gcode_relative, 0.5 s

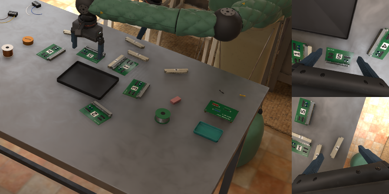R 557 -255 70, 16 -25 -96, -82 -57 1, 110. L 789 -345 40, -2 0 -100, 5 -100 0, 110. Camera 2033 611 1153, -67 -36 -65, -54 83 10

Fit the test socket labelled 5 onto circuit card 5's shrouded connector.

T1 G91 G1 X57.8 Y42.0 Z-1.6 A-2.2 B-2.1 C40.5 S110.0
T2 G91 G1 X0.9 Y1.2 Z-0.4 A0.0 B0.0 C0.1 S109.9
